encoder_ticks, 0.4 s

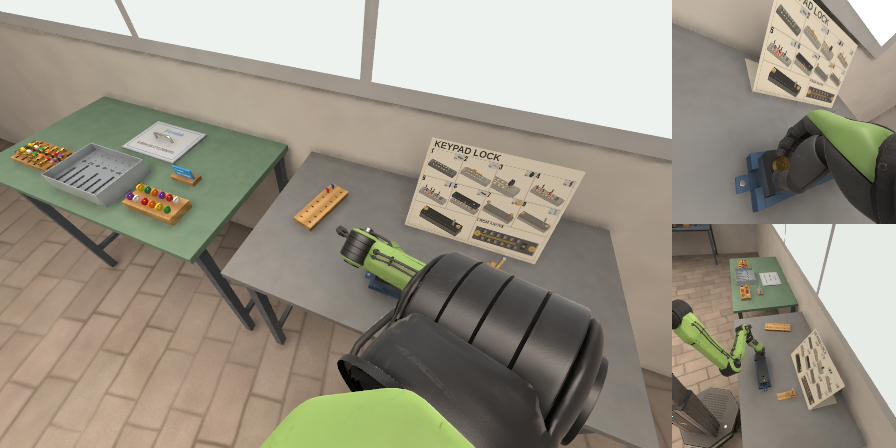R joints -16 35 107 -104 114, 289 -439 76, 1 0 -100, -30 -95 0, 17, tips 15 30 124, 24 62 125, 6 63 125, -10 43 56. Torso joints 886. Base. Head -46 52. Camera 104 -54 784, 43 -45 -78, -72 -70 0
1869,2450,3266,862,3340,17,15,30,124,24,62,125,6,63,125,-10,43,56,886,0,0,2048,1527,2635

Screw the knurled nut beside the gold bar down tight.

1923,2423,3219,774,3462,24,15,26,124,24,66,126,6,67,125,-10,43,56,886,0,0,2048,1527,2635
